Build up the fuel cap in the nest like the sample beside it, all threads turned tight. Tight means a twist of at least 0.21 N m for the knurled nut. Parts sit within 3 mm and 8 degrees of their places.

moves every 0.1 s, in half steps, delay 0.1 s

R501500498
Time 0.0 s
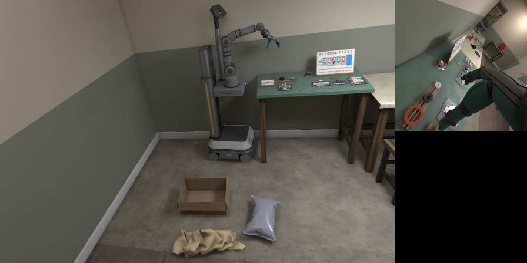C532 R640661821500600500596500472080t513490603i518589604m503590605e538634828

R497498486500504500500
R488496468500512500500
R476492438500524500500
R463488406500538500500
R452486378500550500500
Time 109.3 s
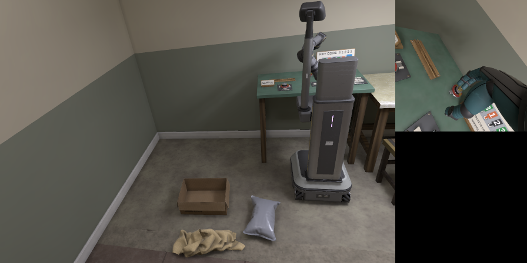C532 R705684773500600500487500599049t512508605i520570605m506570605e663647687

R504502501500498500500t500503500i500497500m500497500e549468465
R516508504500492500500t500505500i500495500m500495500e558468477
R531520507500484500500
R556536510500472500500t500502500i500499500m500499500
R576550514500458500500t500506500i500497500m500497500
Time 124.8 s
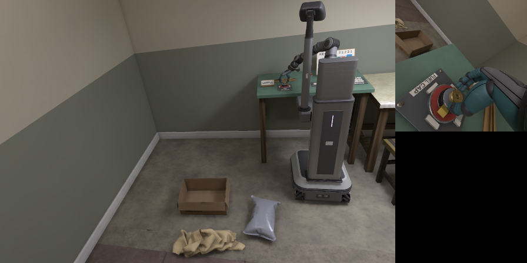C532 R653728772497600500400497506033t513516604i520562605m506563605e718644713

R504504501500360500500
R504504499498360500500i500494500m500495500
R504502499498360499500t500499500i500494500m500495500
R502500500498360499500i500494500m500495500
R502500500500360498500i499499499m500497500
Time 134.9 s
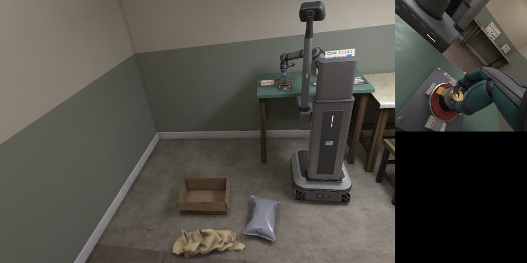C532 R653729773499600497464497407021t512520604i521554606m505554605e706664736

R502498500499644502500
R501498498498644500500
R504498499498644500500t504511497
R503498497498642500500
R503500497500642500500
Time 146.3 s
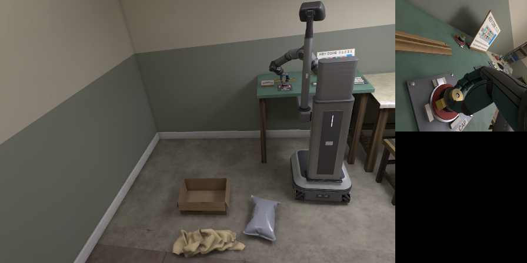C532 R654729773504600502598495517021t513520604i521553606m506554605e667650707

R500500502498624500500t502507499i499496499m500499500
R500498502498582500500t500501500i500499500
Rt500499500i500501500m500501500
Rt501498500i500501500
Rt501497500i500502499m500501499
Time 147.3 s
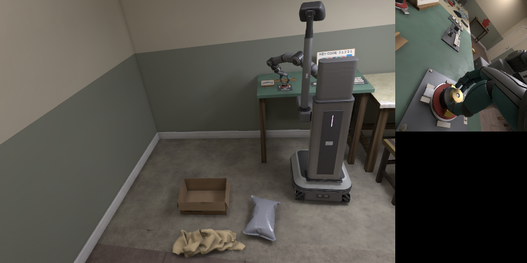C532 R653729773504600498583496444031t513516604i521560605m506560605e663662719

hold
hold
R502500500500456500500
R502500500500410500500
R501498498500374500500
R501498498500362500500
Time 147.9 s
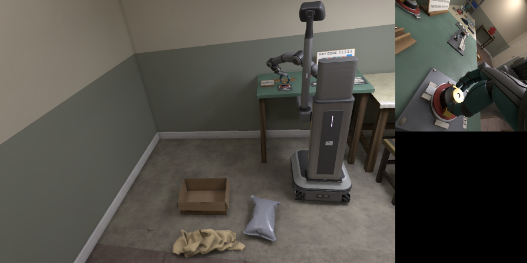C532 R653729773504600499592496462034t513516604i520563605m506563605e663659716

R500498498500358500500
R500498500500358500500
R500498498500358500500
R501498498500360500500
R501500498500360500500
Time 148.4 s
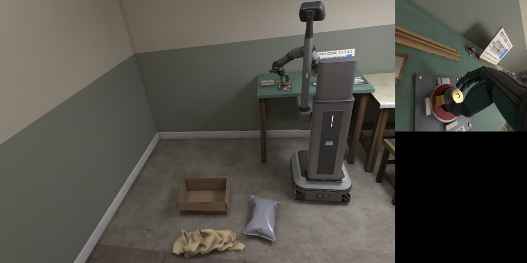C532 R654729773503600503581496559034t513516604i520563605m506563605e673643700

R501500498500364500500
R501500498500382500500
R501500498500402500500
R501500498498416500500
R502500500498428500500
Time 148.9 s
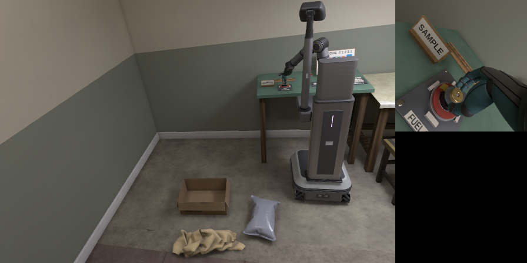C532 R653729773501600504501496600034t513516604i520563605m506563605e690635693

R502498501500442502500
R501498504500454502500
R503500503500460502500
R503500503500462500500
R502498501502464500500
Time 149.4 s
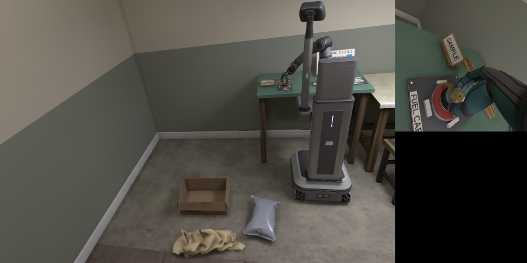C532 R653729772499600503462497592034t513516604i520563605m506563605e695635694

R500498502502464500500
R500498500500464502500
R500498502498446500500
R499498502499416502500
R499496502500386502500e576534579
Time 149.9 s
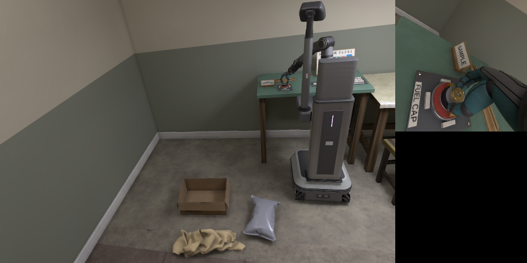C532 R654729773498600503436497576034t513516604i520563605m506563605e702635698

R501496504501368504500
R505496503500362502500
R507500502500360500500
R506502500500360500500t500505500i500495500m500495500
R504504501500360500500
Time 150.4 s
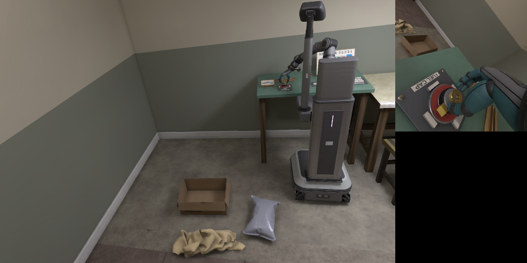C532 R653728773496600500400496496034t513516604i520563605m506563605e715646717

R504502501500360500500i500495500m500495500
R502502501500360498500t500499500i500495500m500495500
R502500500500360498500i500495500m500495500
R500500498500362498500i499500500m500497500
R502498500500382498500t500504499i499498499m500499499
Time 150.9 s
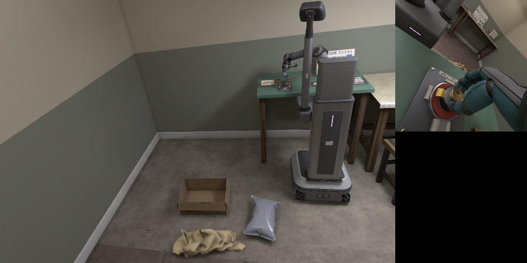C532 R653729773497600497453496412025t513518604i520557606m506556605e707664736

R502498500500426498500t501509499i499497499m499498499
R502498500500466498500t501511498i500494499m499496498
hold
Rt500509498i499493498m500495498
Rt500510498i499493498
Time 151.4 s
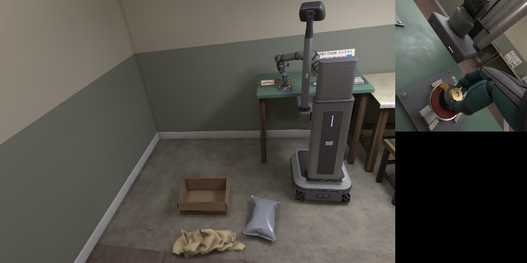C532 R653729773500600496504496400021t513521604i520556606m505555605e696671740

R504498499500520500500
R504498501500564500500m500496499
R504498501500606500500
R504498499500630502500
R502498500500640502500
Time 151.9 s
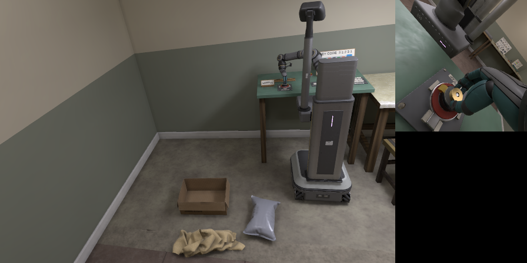C532 R653729773499600496476496403021t511522604i520556605m505555605e702668739

R502498500499642502500t504510498
R502498500499642502500
R501498498498642500500e523410397
R501498498498642500500
R503498497500644500500
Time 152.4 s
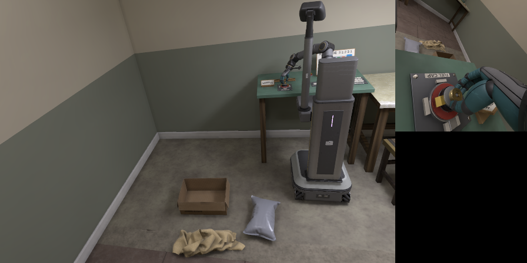C532 R653729773496600499405496469021t511521604i520555605m505555605e715651723

R504498499500642500500
R503500497500640500500
R503502497500626500500
R503500497500596500500
R502500500502564501500t505511498
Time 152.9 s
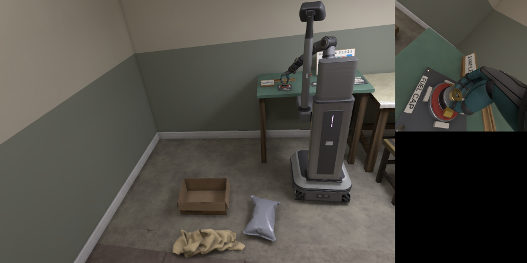C532 R653729773497600502418497557021t511521604i520555605m505554605e706637702

R502500500502546501500
R502500500500538502500
R500500498500536500500
R498500499500536500500
R498500499500536500500
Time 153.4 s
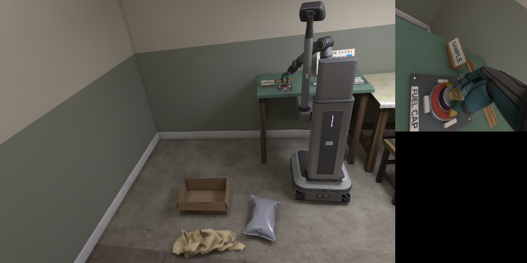C532 R654729773498600503450497587020t511522604i520556605m505554605e697635695

R500500500500544500500
R500500502502558500500t507510497i498493498
R500498502502570500500
R499498502504580501500
R499498504504598499500
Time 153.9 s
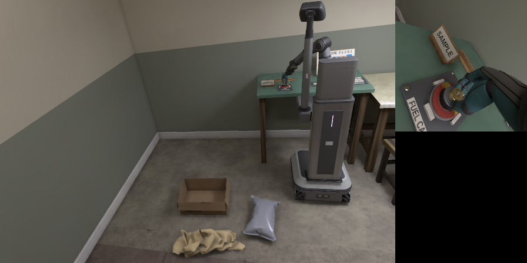C532 R654729772500600502481498598020t511523604i520556605m505555605e692635692

R499498502502618500500e423524522
R497498503502632500500
R496498501502638500500
R498498500502640500500
R498500500500642500500
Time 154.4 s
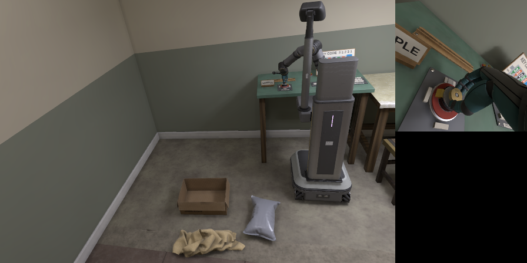C532 R654729773502600503564496577021t513521604i519555605m505554605e678640697

R498500500500642500500
R498500500500642500500
R500500502498642500500
R500500502498636500500t503509498i500495499m500498499
R500500502498600500500t501503500i500498500m500499500
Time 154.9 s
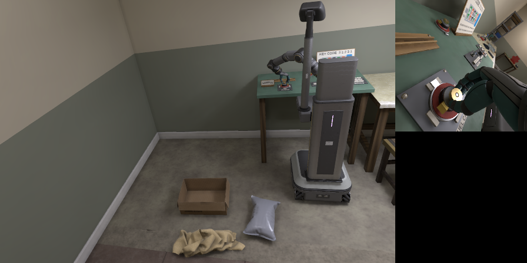C532 R653729773504600500599496485021t513521604i519555605m505554605e663655711

Rt501499500i500501500m500499500
R502498500498520500500t500498500m500500499
Rt500498500i499502500m500500499
Rt500497500i499502500m500502500
Rt500496500i500504500m500504500
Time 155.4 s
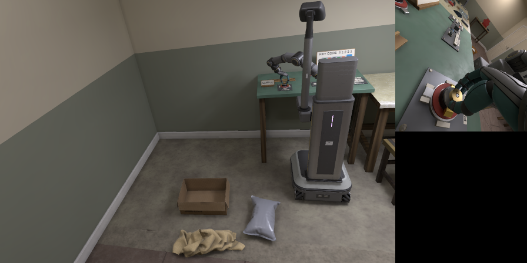C532 R653729773503600498583496444025t513519604i520557605m505556605e663663719

Rt500497500
Rt500499500i500503500m500505500
Ri500502500
hold
Ri501501500
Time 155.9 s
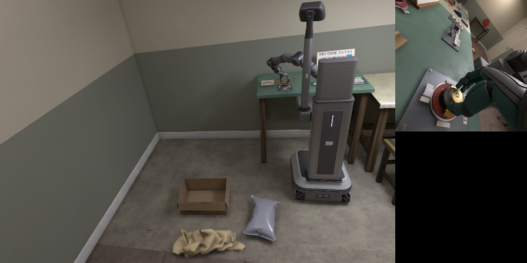C532 R653729773503600497583496444033t513516604i519561605m505562605e663663719

hold
hold
R502500500500458500500
R502500501500416500500
R500498500500382500500
R500498500500378500500t500502500i500497500m500497500
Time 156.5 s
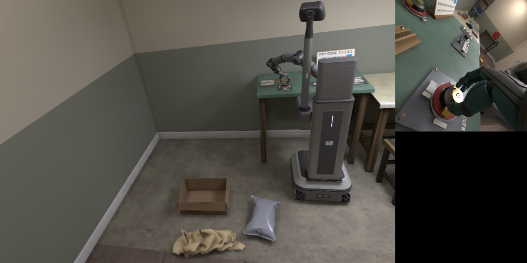C532 R653729773504600498592496461033t513516604i520562605m505563605e662660716

R500498498500410500500t500504500i500495500m500495500
Rt500504500i500495500
Rt500504500i500494500m500495500
Rt500503500i500494500m500495500
Rt500503501i500499500m500495500
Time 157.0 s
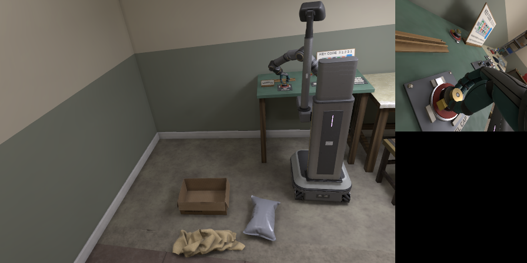C532 R653729773504600500598496517025t513520604i520557606m505558605e665650706

Rt500504499i499497499m500498499
Rt501515496i498492497m500494497
Rt502524491i498487495m500489494
Rt502525491i498486496m500488495
R502498500500506500500t503525491i498485496m499487495
R502498501500542500500m499487495
R503498503500584500500i498485495
R503500503500616500500t503518494i499489496m500491496
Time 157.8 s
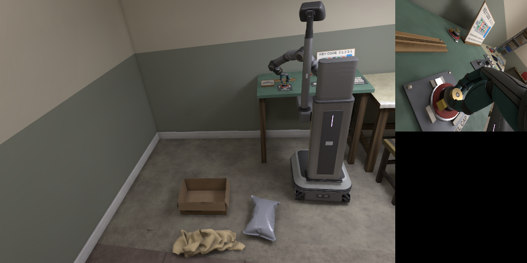C532 R653729773504600500599496515020t512523604i520556606m505555605e665651707

R503500503500620500500t504519494m500491497
R502500500500586500500t505522493i498489497m500490496
R502498500500546500500t506524491i497488496m500488495
Rt507525490m500487494
hold
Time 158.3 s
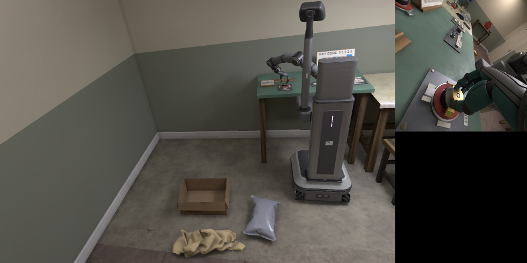C532 R653729773504600498584496446019t510523604i521554605m505555605e662663719

hold
Rt505519494i498490497m500490496
Rt502507499i499497499m500497499
Rt500499500i500501500m500501500
Rt500499500i500501500m500501500
R500500500t500499500i500502500m500502500
Rt500498500i500502500m500502500
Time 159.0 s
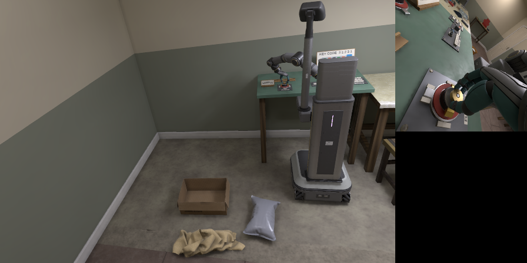C532 R653729773504600498583496444023t510521604i521555606m505557605e662663719

Rt501495500i500507500m500506500
Rt502495500i499508500
Rt502497500i499505500m500503500
hold
R502498500500494500500t501500500i500499500
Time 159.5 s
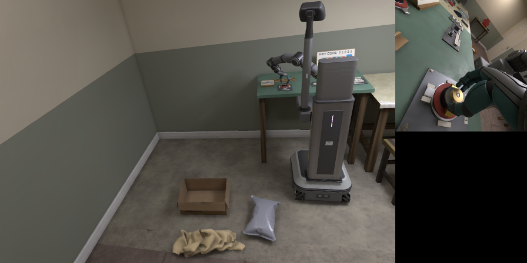C532 R653729773504600498583496444034t511516604i520563606m505563605e662663719

R502498500500458500500m501500500
R502498500500416500500
R501500498500386500500
R501498498500380500500t500502501i500496500m500497500
R501498498500412500500t500504501i500494500m500495500
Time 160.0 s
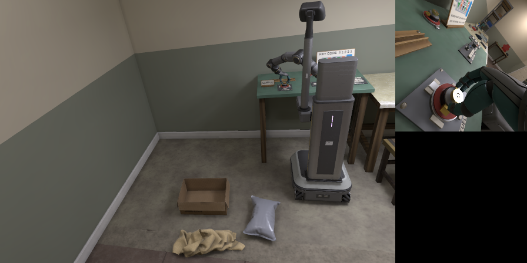C532 R653729773504600500599496488034t512516604i520562606m506563605e662657712

R501498498500452500500t500505500i500494500m500495500
Rt500506500i500494500m500495500
Rt500506500i500494500m500494500
Rt500501500i500499500m500494500
Rt501510497i499494498m500496498
Rt502521493i498490496m499492496
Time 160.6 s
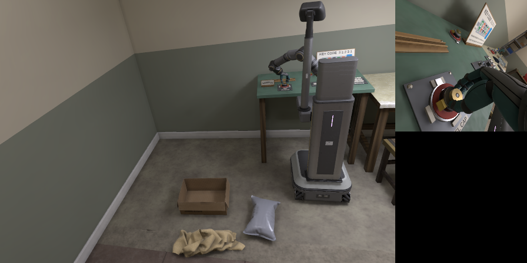C532 R653729773504600501598496518023t512520605i521556606m506556606e665650706

R500500500500508500500t502525491i498488496m499490495
R502500501500542500500i498488496
R502500501500584500500i498486496m500488495
R503500503500614500500t503524492
R502500501498620500500t506525491m500487495
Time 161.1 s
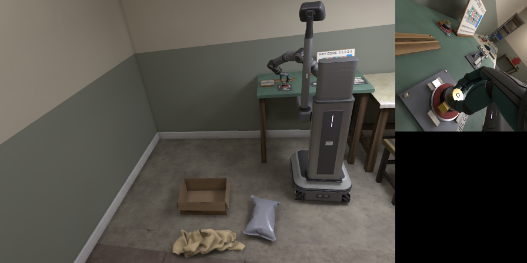C532 R653729773504600500599496489019t509523604i521554605m505556605e663654709

R502500501498588500500t509526490i497487495m499486494
Rt512526490
Rt513526490
R500498500500504500500
Rt515526490
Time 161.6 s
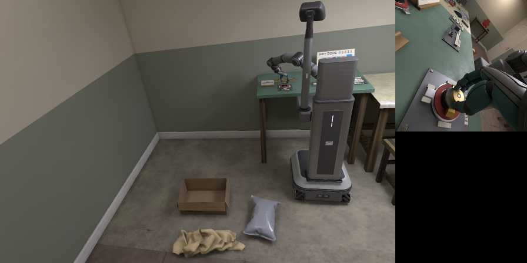C532 R653729773504600498583496445018t505524603i521553605m506556606e662663719

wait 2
Rt508514497i498493498m499492497
Rt499500500i500499500m500499500
Rt499499500i500501500m500501500
Rt499499500i500502500m500501500
Rt500498500i500502500m500502500
Rt501498500i500502500m500502500
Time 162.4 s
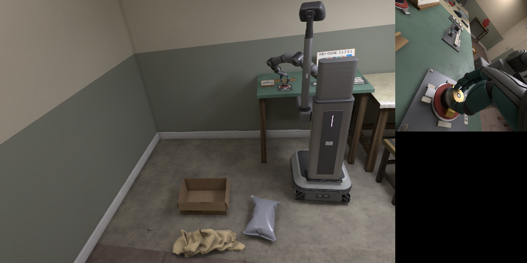C532 R653729773504600498583496444023t505521604i521556606m506559606e662663719

Rt503494500i499507499m500506499
Rt505495500i499508499m500504499
Rt505496501i499506500m500502500
Ri499502500
R502500500500478500500t502500500i500499500m500499500
R501500498500436500500t502500500i500499500
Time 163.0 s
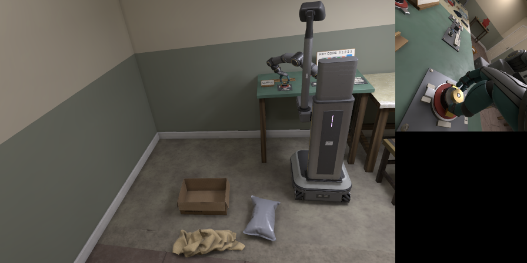C532 R653729773504600498583496444035t510516604i520564605m506564605e662663719

R501498496500398500500
R500496494500378500500t501500500
R499498496500394500500t500505500i500496500m500495500
R500498498500432500500t500505500
Rt500505500i500496500m500495500
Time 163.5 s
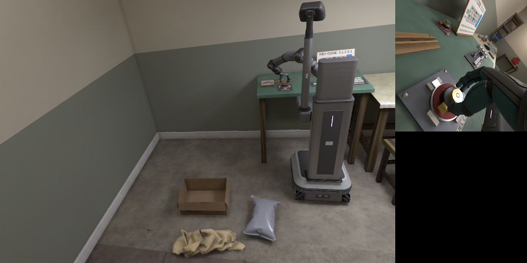C532 R653729773504600500600496504033t513516605i520562605m506562605e664653708

Rt500505500i500496500m500495500
Rt500504500i500496500m500495500
Rt500499500i500496500m499500500
Rt500505499i499499500m499497499
R502500500t501516495i499494498m499492496
Rt502520494i499492498m500489496
Rm500490496
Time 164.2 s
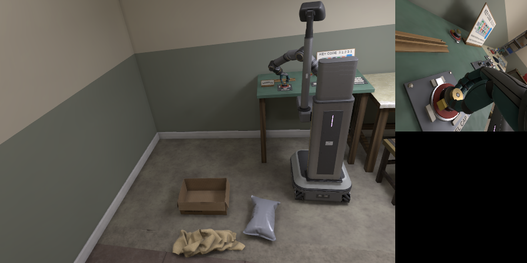C532 R653729773504600501598496517021t512523604i520557605m505556605e665650705

R502498501500524500500i498491497
R502498501500564500500t502518494
R503500503500602500500
R502500501500622500500t504521493i498491498m500489496
R502498501500606500500t507524491i499490497m499487495
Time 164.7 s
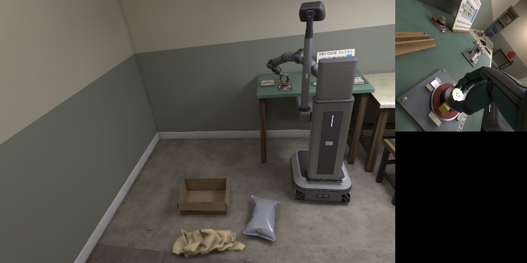C532 R653729773504600499598496479020t508523604i520556605m505556605e663655710

R502498501498566500500t510526490i498488496m499486494
R502498501498530500500i498488496
Rt511525491
Rt512525490
hold
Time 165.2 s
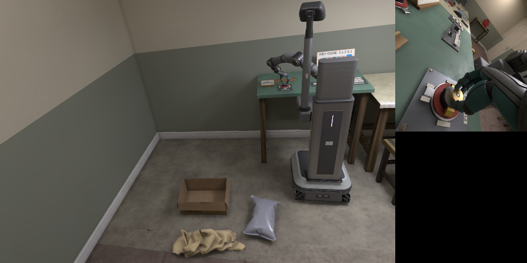C532 R653729773504600497583496444019t507524604i521555605m505556605e662663719

Rt510520494i498491498m500489496
Rt503507499i499497499m500496499
Rt500499500i500501500m500501500
Rt500499500
Rt500498500i500502500m500502500
Rt501498500i500502500m500502500
Rt502493500i500506500m500505500
Rt504494500
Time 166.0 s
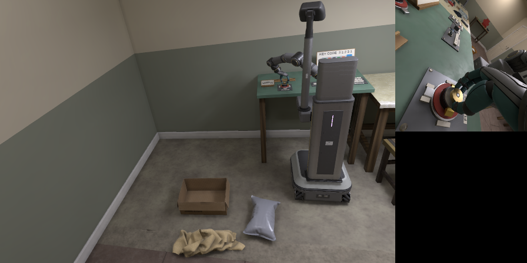C532 R653729773504600497583496444024t506521604i521558605m505559606e662663719

Rt504496500i499503500
Rt504499500
R502500500500494500500
R502500500500458500500
R501500498500416500500
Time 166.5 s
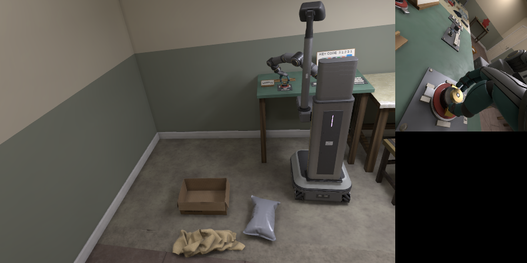C532 R653729773504600497583496444034t511516604i520563605m505563606e662663719

R501498498500384500500
R501498498500380500500t501502500i500498500m500496499
R501498498500412500500t501504500i500496500m500494499
R501498498500452500500t501504501
Ri500496500m500495500
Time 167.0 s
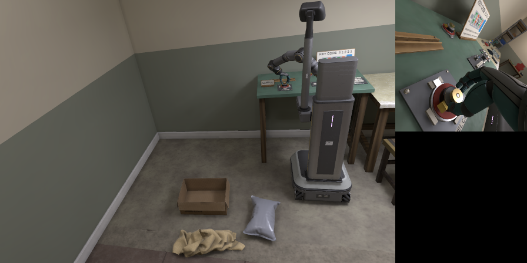C532 R653729773504600500599496510030t512518604i520561605m505560605e664652707

Rt500503500i500496500m500496500
Rt500505500i500496500m500496500
Rt500503500i500501500m500501500
Rt501510498i499496499m500496498
Rt502519494i499491497m500491496
R502500501t503526490i498487496m499487495
R502500501500508500500
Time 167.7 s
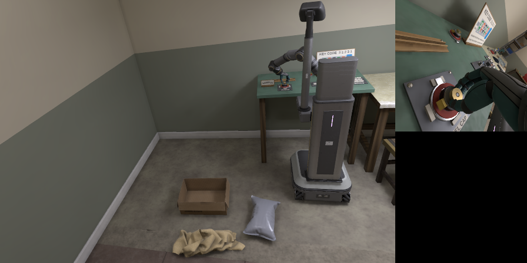C532 R653729772504600501598496518021t513523604i520557605m505556605e665650705

R503500503500544500500t502525490i498487496m499486495
R505498503500584500500
R505500503500616500500t504525490
R502500501500620500500
R502498501500588500500t509525490
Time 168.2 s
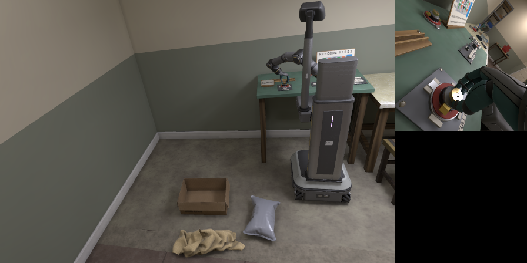C532 R653729773504600499596496471018t507524604i520555605m504554605e662657712

R502498501
R503498503500518500500t514523491i498487496
hold
Rt514522492i497486495m500492496
hold
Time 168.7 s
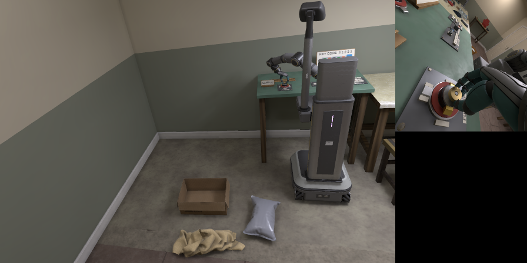C532 R653729772504600497583495444014t506527603i521556605m504551604e662663718

Rt507511497i498492498m500496498
Rt500500499i501500500m500500501
Rt500499500i501501500m500501500
Rt501499500i501501500m500501500
Rt501499500i500502500m500501499
Rt502498500i500503500m500502499
Rt504493501i499506500m501508500
